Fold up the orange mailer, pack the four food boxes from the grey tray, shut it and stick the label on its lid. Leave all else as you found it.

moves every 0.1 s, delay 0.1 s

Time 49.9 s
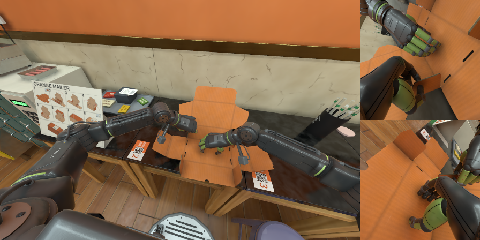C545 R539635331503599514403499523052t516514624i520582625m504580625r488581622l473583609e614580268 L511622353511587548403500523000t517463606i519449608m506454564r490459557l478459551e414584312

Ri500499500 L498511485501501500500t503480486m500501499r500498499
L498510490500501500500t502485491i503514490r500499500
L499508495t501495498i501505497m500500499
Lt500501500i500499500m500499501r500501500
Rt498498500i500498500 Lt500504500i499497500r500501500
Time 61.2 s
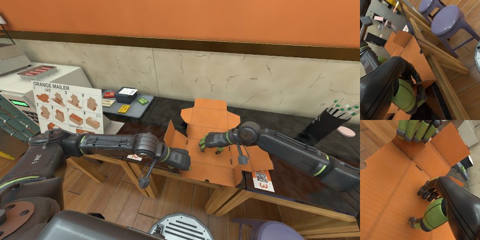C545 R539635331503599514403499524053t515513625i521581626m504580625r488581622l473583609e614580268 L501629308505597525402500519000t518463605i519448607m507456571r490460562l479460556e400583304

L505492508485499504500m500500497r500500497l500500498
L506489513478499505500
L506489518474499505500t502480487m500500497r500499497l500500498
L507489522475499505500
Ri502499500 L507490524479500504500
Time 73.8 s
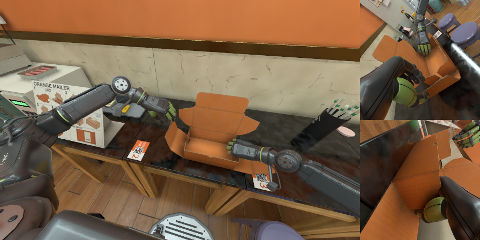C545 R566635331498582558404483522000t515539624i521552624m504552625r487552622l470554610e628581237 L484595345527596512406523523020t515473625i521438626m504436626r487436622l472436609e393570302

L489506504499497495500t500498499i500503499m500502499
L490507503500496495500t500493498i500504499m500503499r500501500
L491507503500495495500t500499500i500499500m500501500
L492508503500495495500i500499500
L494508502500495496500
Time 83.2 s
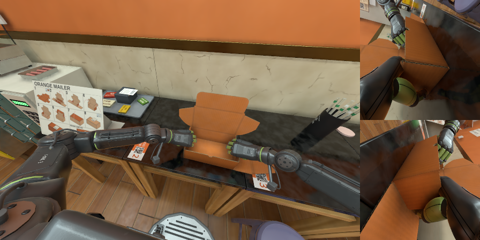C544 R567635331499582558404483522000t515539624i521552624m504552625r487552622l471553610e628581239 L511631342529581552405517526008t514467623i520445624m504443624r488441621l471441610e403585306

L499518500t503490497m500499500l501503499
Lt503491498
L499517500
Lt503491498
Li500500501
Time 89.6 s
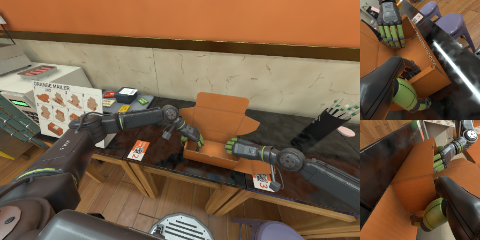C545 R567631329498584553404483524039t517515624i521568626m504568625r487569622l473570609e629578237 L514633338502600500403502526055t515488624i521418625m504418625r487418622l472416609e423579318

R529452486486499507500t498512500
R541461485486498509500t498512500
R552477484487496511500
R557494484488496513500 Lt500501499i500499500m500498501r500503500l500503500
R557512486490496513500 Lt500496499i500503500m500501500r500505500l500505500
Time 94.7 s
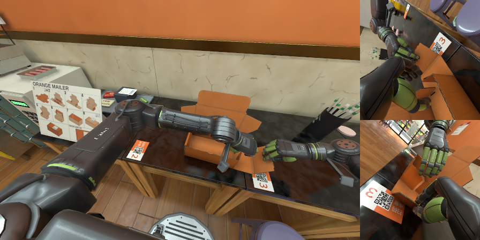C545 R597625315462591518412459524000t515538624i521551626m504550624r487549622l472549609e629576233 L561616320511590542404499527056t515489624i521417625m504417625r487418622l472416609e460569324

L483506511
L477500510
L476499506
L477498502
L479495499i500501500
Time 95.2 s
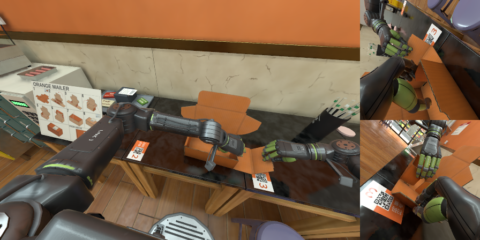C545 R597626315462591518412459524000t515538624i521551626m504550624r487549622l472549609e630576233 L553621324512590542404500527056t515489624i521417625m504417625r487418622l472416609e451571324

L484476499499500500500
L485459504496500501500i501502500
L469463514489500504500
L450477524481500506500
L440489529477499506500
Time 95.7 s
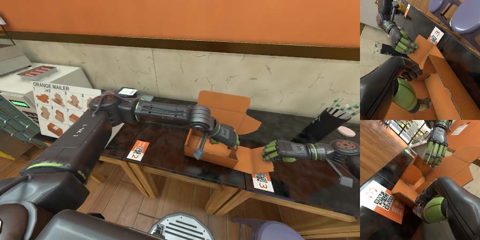C545 R597626315462591518412459524000t515538624i521551626m504550624r487548622l472549609e629576233 L541609326509593535404499527056t515488624i521418625m504417625r487418622l472415609e439562326

L440498529477499506500i499500500
L450508522482500505500
L464514515488500503500
L480511507494500502500
hold
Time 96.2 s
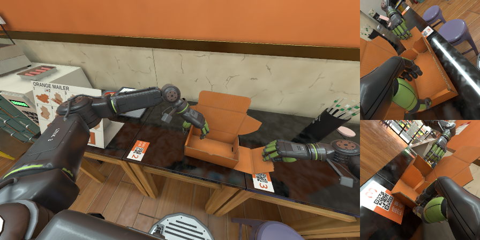C545 R598626315462591518412459524000t515538624i521551626m504550624r487548622l472549609e630576233 L514609337501600502404501527055t515488624i521418625m504417625r487418622l472415609e421564321

hold
hold
hold
hold
L497500499
Rt503535482i498476488m501491495
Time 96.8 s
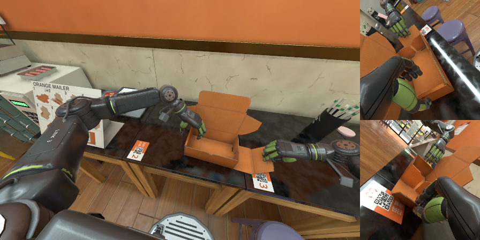C545 R598626315462591518412459524000t515538624i521551626m504550624r487548622l472549609e630576233 L513610338500600500404500527055t515488624i521418625m504417625r487418622l472415609e420565321

L498499499
hold
hold
L503513506500503500500
L506528511500505500500e516512504
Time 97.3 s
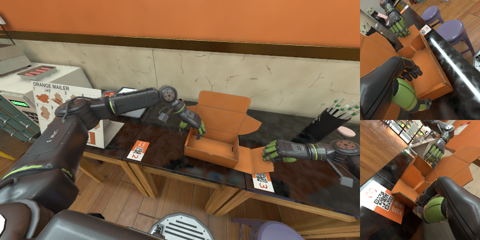C545 R598626315462591518412459524000t515538624i521550626m506550624r487548622l472549609e630576233 L512611338500600500404500527055t515488624i521418625m504417625r487418622l472415609e420565320

L505535508e513514502
L502535502
L500533499
R498498500 L500530499
R494493501499502499500 L500523499
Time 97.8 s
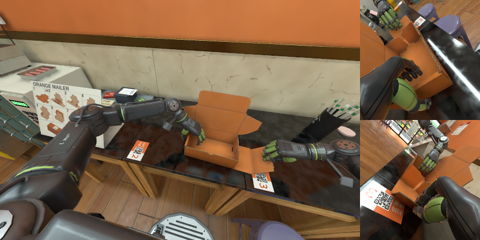C545 R598626315462591518412459524000t515538624i521550626m506550624r487548622l472549609e630576233 L514628341500600500405500531055t515488624i521418625m504417625r487418622l472415609e425573321

R490486502499504499500 L500516499
R485478503499504494500 L499508499
R480473505497502489500 L498508499t499500501i500498501
R474471508495500485500i498478488r502492496l501498499 Lm500499501
R469472509494500482500 Li500497501
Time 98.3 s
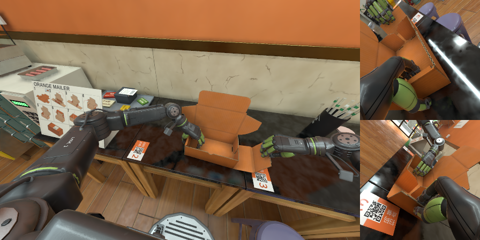C545 R592618317472594517410468529000t514538624i520549625m506550624r487549622l472550609e631572233 L515634342502600500405502531054t515489624i521420625m504419625r487418622l472415609e426577321

R466475510493501480500e496486531 Li500496501m499498501
R465480510493501479500e493485537
R467485510494501481500
R471490509495501484500 Li500495501
R479495506497501490500 Li500495500
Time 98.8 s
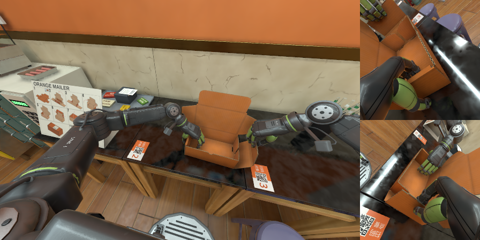C545 R577606322508600505405506530000t514538624i521549625m506550624r487550622l472551610e628565249 L515633342502600499405503531055t515489625i521420625m504418625r487418622l472415609e426577320

R486498504499501495500t503528488i498484492m499492496r502493497l502497499 Li500494500m500498501
R493500501499501498500t501510497i499495498m500497499r501498499l501499500
Rt500499500i500501500m500501500r500501500l500501500 Lt500500499
Rt500497500i500503500m501503500r500503500l500503500
Rt500496499i501508501m501505499r500503499l500503500 Li499494500
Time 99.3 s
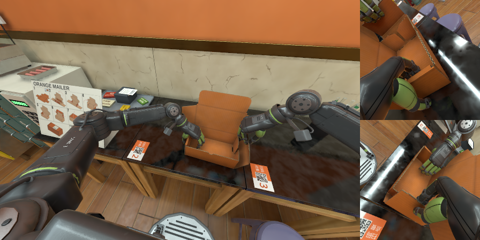C545 R571604324519598501406518530000t514536624i521550625m505550624r487551623l472552610e625563258 L516633342503600500405503531055t515489625i521419625m504418625r487418622l472415609e426577320

R500500500t501491499i500515500m500512500r500512499l500515499 Li499493500
Rt501491500m499511501r501510499l500510499 Lt501500500
Rt501493500i500507499r501508499l500510499
R501496499501500500500t501501500i500499500m498502501r501498500l500497500
R508481496503500503500t501513498i500493499m499498500r500495500l500494500
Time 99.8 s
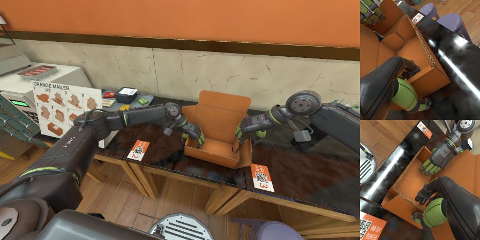C545 R571604324519598501406517531024t515525624i521564625m505563625r487562621l472565609e625563257 L516633342503600500405502531056t515489624i521417625m504418625r487418622l472415609e426577320

R518468492505500508500t502526493i499487496m500494498 Lt500500501
R536474485510500516500t503535486i499482493m500491496
R552491479513500522500t503528487i499485494m500492497r500503500l500503500
R562505478514500524500t502514494i499491497m500496499 Li500497501
R562517482514501524500t500485505i500506502m500506503e506501446 Lt499500500
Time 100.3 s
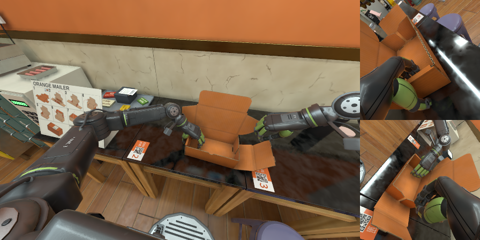C545 R585595319497599515405492532000t515548618i521555623m504555622r487558621l472560609e632562237 L516633341503600500405503531057t515489625i520416625m504417625r487418622l472415609e426577320

R551534489512501523500t500484506i501506502m500506503e502503469
R537548494509501521500e499512491 Li501497500
R518546498506501515500 Li501497500
R505535500504500510500
R499520500 Lt500499499i501498500
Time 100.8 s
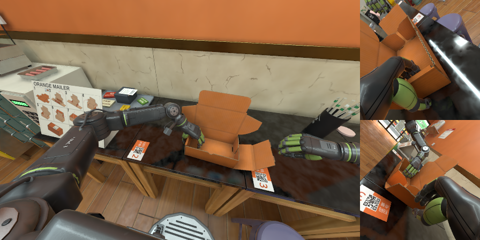C545 R607612313461585535417451527013t515533624i522561625m504560625r488561621l472563609e633567223 L515633342503600500405503531057t515489625i521417626m504418625r487418622l472415609e426577320

R498507500500500501500t500501500i499499500
hold
hold
L498508498500501503500i501498500m499497502
hold
Li501499500
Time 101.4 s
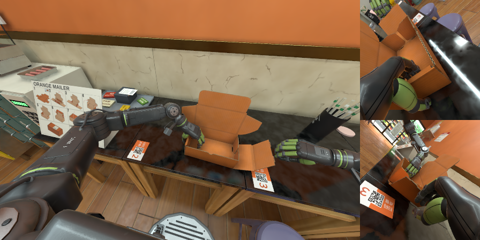C545 R607617313457583536420447526012t515534624i521560625m504560625r488561621l472563609e632570224 L515633342503600500405503531056t515488624i521417625m504418625r487418622l472415609e426577320

R499499501 Lt500500501
hold
Lm499496502
hold
Li501500500
R495504501500500501500 Li500501500m499495502
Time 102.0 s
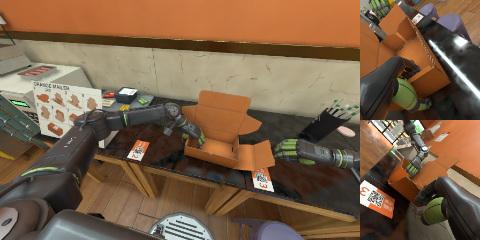C545 R607617314457583536419447526012t515534624i521560625m504560625r488561621l472563609e632570224 L516634342503600500405503531056t515489625i521416625m504419625r487418622l472415609e426577320

R489513503500499504500
R484520504500499507500e494523507
R484522505500499507500e492526507
R480516507499498507500t500487500i500513500m500512500r500513500l500512500e492523511
R474503511498497507500t500483500i500517500m500515500l500515500e491522513 Lt501499500i500502501
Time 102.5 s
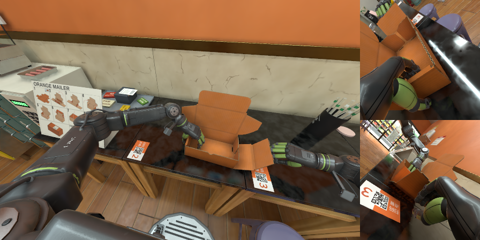C545 R600626315449578535425439525012t515533624i521560625m504561625r488561621l472563609e630578227 L515634342503600500405503531056t515489625i521416625m504419625r487418622l472415609e426577320

R471490512496495505500m500515500l500515500e492518513 Lm500494502
R473478511494495503500t500492500m500510500r500508500e494511513 Li500503500
R477474510494496501500m500507500e496505511
R480480507496497499500m500505500 Lt500500499
R481486506497497499500
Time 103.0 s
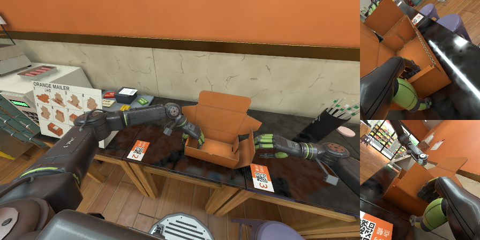C545 R586618321441577524427436525046t515516624i521577625m504579625r487577622l472580610e626586234 L516634342503600500405503531056t516489625i522417626m504419625r487418622l472415609e426577320

R481488506497498499500 Li499503500m499493502
R480490507498499498500
R477493507499499497500i500501500m500499501 Li499504500
R475497507499500497500i501502500 Lm500492502
R474498508499500497500m500498501 Lt500500501
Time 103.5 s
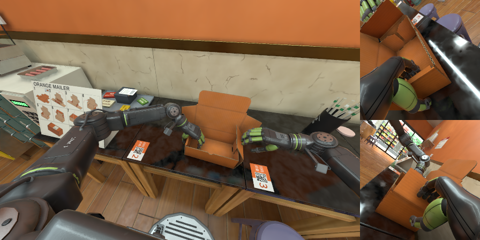C545 R575614324443580519424440525047t515516624i521577625m504580625r487578622l472580610e626585239 L516634341503600500405503531056t515489624i521417625m504419625r487418622l472415609e426577320

R474503508498500494500
R475513508497500489500i499500500e497497515 Lt499500501
R481516506497500489500i499499500e498496513 Lm500491501
R491509503
Lt500499500i499505500
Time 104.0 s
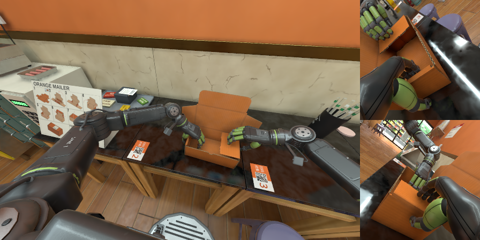C545 R565618328456588515416453528048t515515624i521577625m504578626r487578622l472580610e624585246 L516633341503600500405503531057t515489625i521417625m504417625r487418622l472415609e426577320

hold
Rt500502500
R500506499502502496500t500501500i500495500r500495500l500496500 Lm500495502
R502516499506505488500m500499499
R503520499510507483500t500502500i501500500r500495500l500495500 Lm500496502
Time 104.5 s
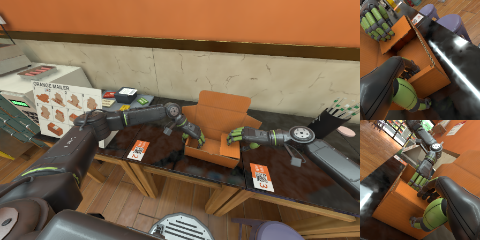C545 R565622328464591520414459529046t515515624i521575625m504578626r487574622l472577610e625584244 L516633341503600499405503531057t515489625i521417625m504415625r487418622l472415609e426577320

R501517499512507483500t500508499i500498499m500497499 Li500505499
R499513499513506484500t500508499i500498500m500497500r500498500l500497500 Lt501499499m500497501
R499511499513505485500i500496500
R499510500514505486500t500504500i500496500m500497500r500498500l500497500 Li500499500m500498502
R498510500515504488500t500505500i500495500m500497500r500497500 Li500497501m500499502
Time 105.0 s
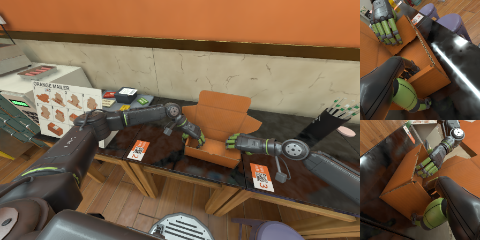C545 R566629329492590542408477531037t515523623i521574625m504574625r487571622l472573610e627581239 L516633342503600500405503531054t515488624i521422625m504415625r487418622l472415609e426577320

R498507500512502492500t500506499i500494499l500497500 Li500496501
R501502499506501496500t501508499i500494499m500496500r500497500l500497500 Lm500500502
Rt501509498i500494499r500497500 Li501495501
R503500500501500499500t501509498i500493499m500496499l500498500 Lt500500501m500501502
R503499499t501510498i500491499m500496499r500498500l500498500 Lt499501501i501494501
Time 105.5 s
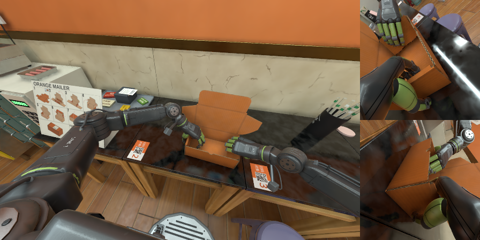C545 R567631329503584554407483532029t515527623i521571625m504570625r487567622l472569610e628581235 L516633342503600500405503531055t515488624i521421625m504415625r487418622l472415609e426577320

R503497499501500500500t501510498i499490498m500496499r500498499 Li501494500m499502502
R503496499502501500500t502510498i499489498m500495499r500497499l500498500 Lm499502501
R504494499t502512497i499488497m500494499r500497499l500498500 Lm499503501
R504494499501500499500t501513496i500487497l500498500 Li499501500
Rt501514496i500487497m500494498l500498500 Li499503500
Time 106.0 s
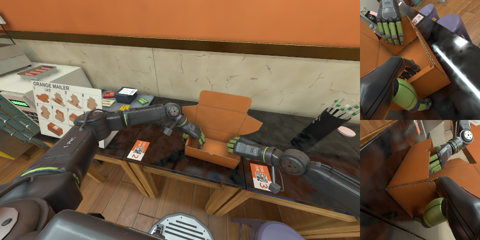C545 R568630329503583556407482531023t516531623i521569625m504568625r487566621l472566610e629580234 L516633341503600500405503532059t514489625i522415626m504415626r487418622l472415609e426577320

Rt500514496i499487497m500493498r500497499l500498500 Lm500504501
Rt500515496i499486497 Lt501499500
Rt500516495i499486496m500493498r501497499l500498500
Rt500517494i499485496m500492498 Li500502500m500505501
Rt501519493i499484495m501491497r501497499l500498500
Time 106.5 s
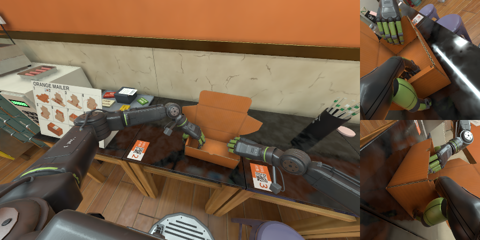C545 R568630328504583556407483531019t516533623i521567625m504566625r488565621l472564610e629580234 L516633341503600500405503532058t515489625i521417626m504416625r487418622l472415609e426577320

Rt501520493i499484495
hold
Rt501522492i500484495m500491497r500497499l500497499 Li500502499m500506500
Rt502523491i500483495 Lt500499499
Rt502524490i499482494m500490496
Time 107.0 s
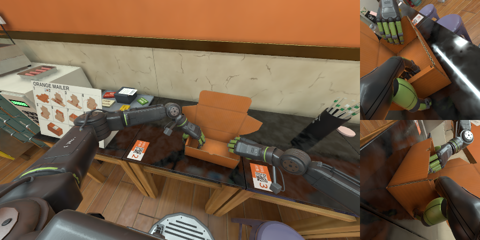C545 R568630328504583556406483531015t516534623i521564625m504564625r488564621l472562609e629580234 L516633341503600500405503532057t515489625i521419625m504416625r487418622l472415609e426577320

R498495500t502525490i498482494m500490496r500497499 Li500499501m500507501
Rt502526489m500490496
Rt502527488i499482493m500490496l501497499
Rt503529487i500482493m500490496r500497500 Lt499499501i500498500
Lm500507500
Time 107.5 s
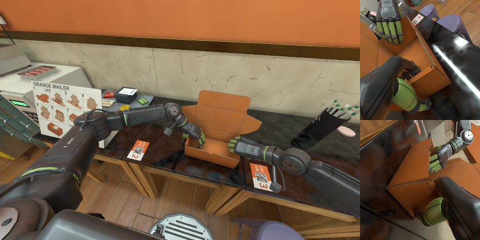C545 R568630329504583556406484531013t515535623i520563625m504563625r488563620l472562609e629580234 L516633341503600500405503532056t515489624i521419626m504416626r487418622l472415609e426577320

Rt503530486i499481493m501489496r500496499l501498500 Lm500508500
Rt504531485i499481492m501489495r500495499
R498497500 Li500498500
hold
Lt500498500m500509500
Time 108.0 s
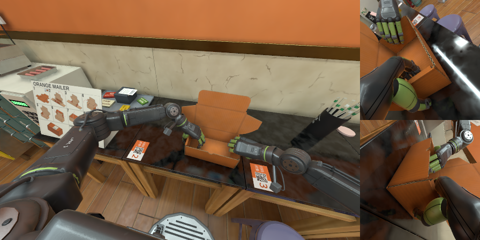C545 R568630329504583556406484531011t516535623i522561625m504562625r488562621l473562609e628580234 L516633341504600500405504532057t515489624i521418625m504416625r487418622l472415609e426577320

hold
hold
R498503499502501500500t502525489i498486494m500492496l500497499
R498509499504501500500t501520493i498489496m500494497r500497499
R498512499t501516495i498491497m500495498l500498499 Lt501499500m500508500
R498516499t502513496i499493498m500496498
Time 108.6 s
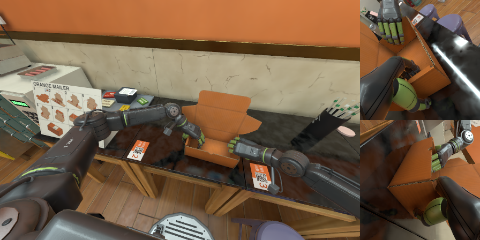C545 R568631329505580559407483531010t514535623i522560625m504561625r487562621l472562609e628581234 L516633342503600500405503531055t515488624i521417625m504419625r487418622l472415609e426577320

R498519499t502511497i499495498 Li501500500
R498520499t503511497m500498500r500499500l501499500
R499520499t504510497l501500500 Li501501500m501505500
Rt504510497i500499500m500501500 Li500501500m501504500
R499518499t504509498m500501500
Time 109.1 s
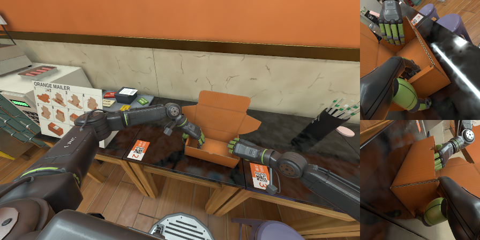C544 R568632330505581559407482532008t512534623i520556623m504559624r487561621l472562609e628582234 L516634342503600500405503531055t515488624i522417625m504420625r487418622l472415609e427577321

Li500502500m501503500
Rt505508498 Lm501502500
hold
Rt505512497i500498500m500499500 Li499503500m500500501
R499517499t506524491i500492497m500496498r500498500
R499518499t508534484i499487494m500493497r501497499l500499500 Lt500500501m500499501
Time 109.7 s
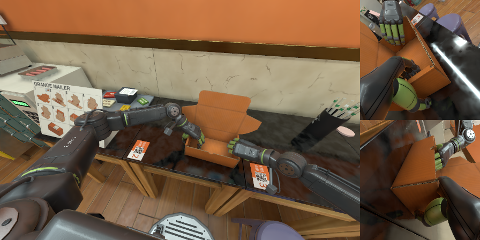C544 R568633330505581558407482532009t511534623i521556624m504559624r487560621l473562609e628582234 L516633342503600500405502531055t515488624i521416625m504421625r487418622l472415609e427577321

Rr501496499 Lt500500501i499504500m500498501
Rt508534483i499487494m500493497 Lt499500500
Rm501494498l500498500 Lt500499499m500497501
Li500505500
Lm500496501
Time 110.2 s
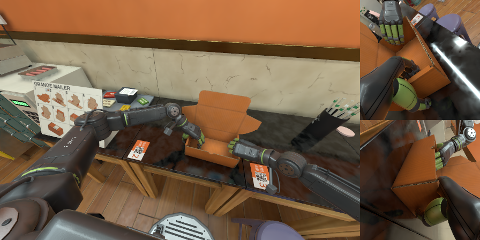C544 R569633330506581558407483533004t510536622i519553622m504556623r488558621l472562609e628582234 L516634342503600500405502531055t515488624i521416625m504421625r487418622l472415609e427577321

Rm500495498r500497499l500498500 Lm501495501
Li500505500
Rl500497499 Li500506500m501494501
hold
Lm500494501
Rt506526489i501491496m500496498r500498499 Lt501501500
Rt502509497i500497499m500499499r500499500l500499500 Lt501501501
Rt500499500i500501500m500501500r500501500l500501500 Li500507501m499495502
Rt500497500i499503500m500503500r500504500l500503500
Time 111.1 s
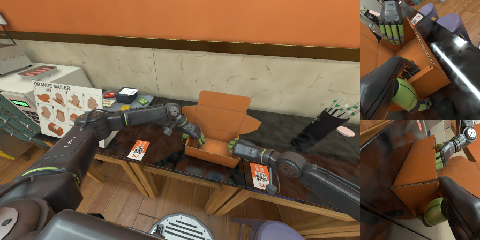C544 R569633330506581558407483533005t510534623i519553623m504556623r488558621l472561609e628582235 L516633342502600500405502531057t515490624i521416625m505418625r487418622l472415609e427577321

Rt501497500i499505500m500505500r500505500l500504500 Lt500499500i500507500
Ri500503500l500504500
Rl500503500 Li501507499
Lt500499500
Lm499496501
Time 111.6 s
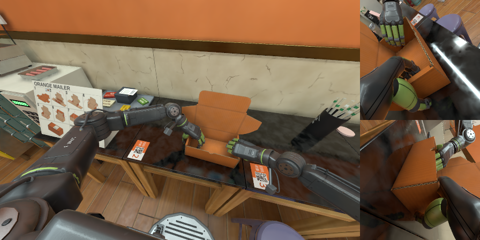C545 R568633330504581558407481532015t510529623i519557622m504561623r488563621l472566609e628582235 L516633342503600500405503531055t515489625i521421625m504417625r487418622l472415609e427577321

Lt500499500
R502514499 Li500501500
R502506498t502502499
R502497498t503494500i500508501m500508501r500508500l500509500 Li499500500
R502494499496499499500t505480501i500521503m500517502r500518501l499517500 Li500499501
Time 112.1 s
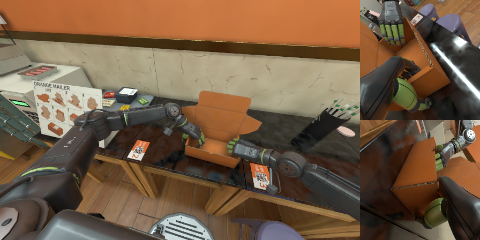C545 R568633329504582557407482532014t511530622i519557622m504561623r488563621l472567609e628582234 L516633341503600500405503532054t515489625i521422625m504417625r487418622l472415609e426577321

R501493499490498499500t504480502i501522503m500517502l500516500 Li499498501m498496502
R499496500487498500500t502487501m500514501r500512500
R497500500487498500500t500497500i502507500l501504500e498496516 Li499497500m499497501
R497501500487498500500l500501500 Li500496500m499497501
R497501500486498500500 Li500495500
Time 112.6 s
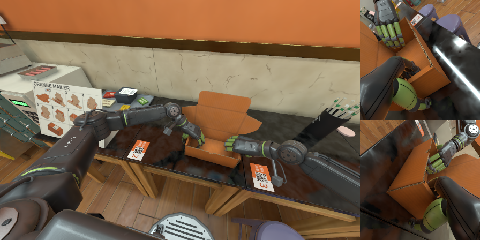C545 R567631328502591541406488532055t515511624i521581625m504582625r488583621l472585609e628580239 L516633341503600499405503532054t515489625i521421625m504417625r487418622l472415609e426577320

R497501500486499500500i500501500 Lt499499499
R496501501486499500500 Li500494500m499498501
R496501501486499501500
R497501500486500501500 Lt500501500i499493500
R497501500486500500500
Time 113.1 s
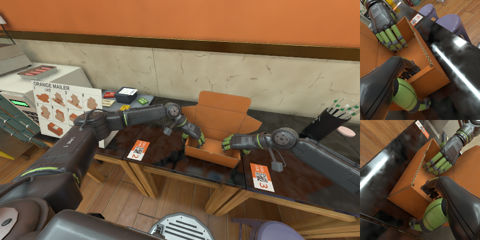C545 R565632327500599515405495532056t514512624i521582625m504582625r488583621l472585609e625580249 L516633341502600499405502532054t515488624i521420625m504416625r487418622l472415609e426577320

R497501501487500500500t501500501 Li499493501m499499502
R498500501492500500500
Li500494500
hold
Lt500500501m499500502
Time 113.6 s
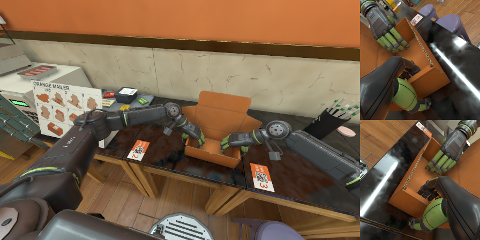C545 R564632327500600500405500532056t515511625i521582625m504582625r488583621l472585609e622580256 L516633341503600500405503532057t515489624i520415626m504417625r487418622l472415609e426577320

Li501501500m499499502
Li500504500
R500501500 Lt501499500i500505500
R501501500
hold
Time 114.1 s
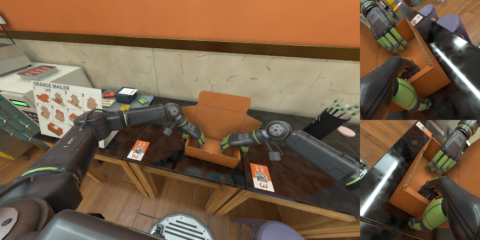C545 R564632327500600500405500532056t515512625i521582625m504582625r488583621l472585609e622580256 L516633341503600500405503532057t515489625i521417625m504418625r487418622l472415609e426577320

hold
Lt500499500
hold
R499496501 L497504501
R499488501 L497496502
R499477501 L497486502e500488503
R499467499 L499474501m499501500e499482504
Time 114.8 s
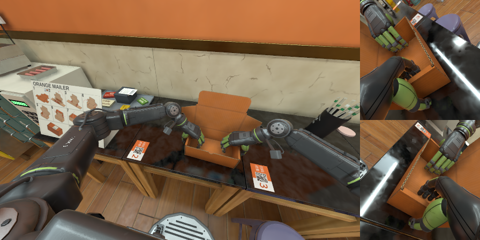C545 R564629327500600500405500532056t515512625i521582625m504582625r488583621l472585609e621579256 L515632341501600499405501532057t515488625i521417625m503416627r487418622l472415609e426576320

R500455495 L499467498m500501499
R504445490 L499467497m501501498
R513445481501502501500 L497464499500499500500t500512500i500489500m501489499r500488500l500490498
R524453468502506504500 L492457501500497500500t500520500i500480500m501480499r500483499l500483495
R532462458503512509500e524479436 L482456505500494500500r500484499
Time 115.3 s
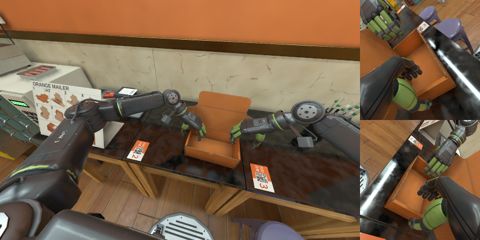C545 R568604321499600502406498535056t515512625i521582625m504582625r488583621l472585609e626570252 L514615341500600500405500530067t515494625i521412626m504412626r487412622l472410608e424568321

R537467454506518513500e520475416 L469463509500490500500r500489499e472480492
R533473459507519513500e511473416 L459473512500487500500e467483487
R525480468505515511500 L453481514500485500500t500501500
R515487481503510508500 L451485516499484500500
R506494493 L451487517499484500500
